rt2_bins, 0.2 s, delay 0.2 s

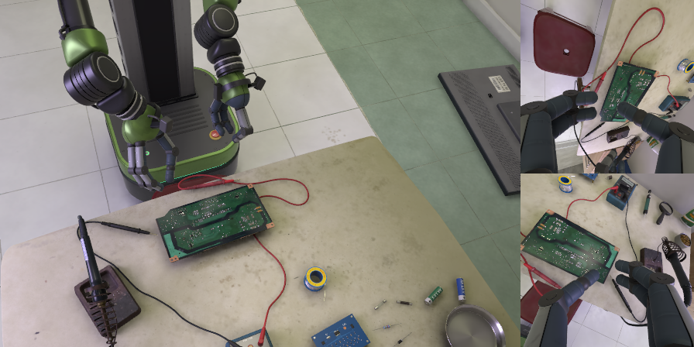R 696 -169 148, 66 6 -74, 46 -82 34, 22, tips 0 -20 146, 12 19 147, -12 19 147. L 626 4 124, 38 -15 -91, 91 21 34, 25, tips 0 22 130, 12 -20 130, -12 -20 130. Camera 1222 -239 971, -48 27 -84, 37 92 8

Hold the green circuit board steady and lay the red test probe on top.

0 128 128 128 128 128 128 210 128 128 128 128 128 128 128 128 128 128 128 129 128 128 128 205 128 128 128 128 128 128 128 128 128
